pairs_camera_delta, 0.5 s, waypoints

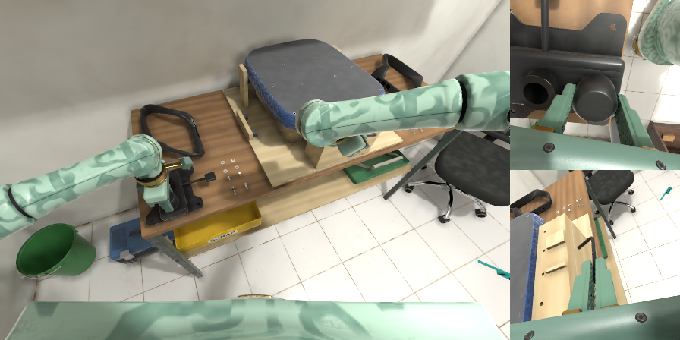R 271 -89 542, 72 0 69, 32 88 -34, 4. L -254 87 620, -4 57 82, 24 80 -55, 47. Base. Head 0 54. Camera 1447, 0 -58 -81

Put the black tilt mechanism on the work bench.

R: position x=+3 y=-37 z=+31 rotation rx=+19.0 ry=+8.5 rz=+0.9 grip=-4 | L: position x=-1 y=+3 z=+9 rotation rx=+1.0 ry=-0.3 rz=+0.2 grip=-10
